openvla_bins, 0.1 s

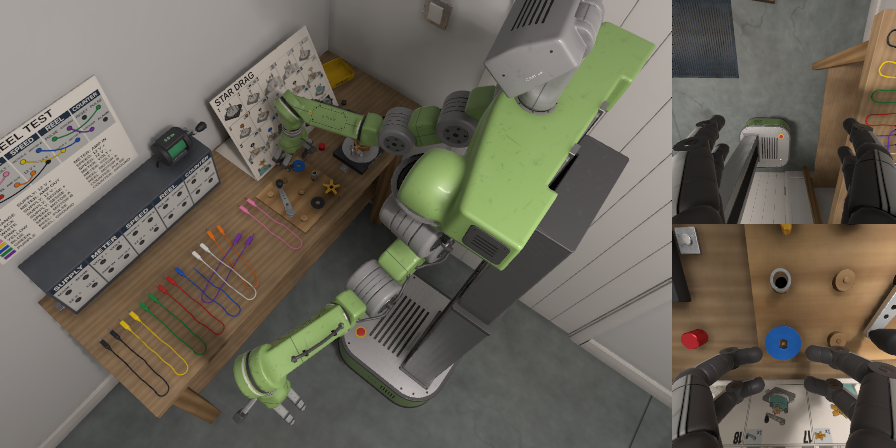R -136 -208 1539, -5 46 89, -62 68 -39, 41, tips 18 -28 131, 18 29 131, -18 29 131, -18 -29 131. L -145 374 1062, -5 46 89, -79 -57 25, 126, tips 18 74 147, 18 -74 147, -18 -74 147, -18 74 147. Base. Camera 1309, 4 -47 -88

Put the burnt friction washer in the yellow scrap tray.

135 121 119 127 133 139 68 128 128 128 128 128 128 128 128 128 128 128 128 128 128 128 128 128 128 255 128 128 128 128 128 128 128 128 128 128 128 128 128 128 128
